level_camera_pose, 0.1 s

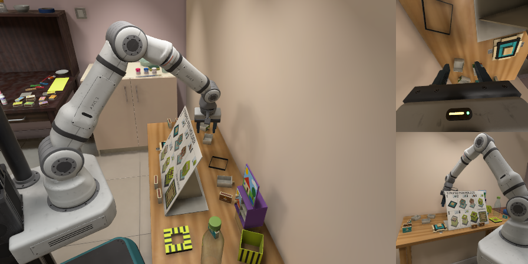R 54 604 940, -1 97 26, -100 0 -4, 60. Base. Camera 734, 2 55 84, 100 -3 0
R514651485499597526400500496060 B500500500

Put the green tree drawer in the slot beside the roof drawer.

R507657497497597526401500490060
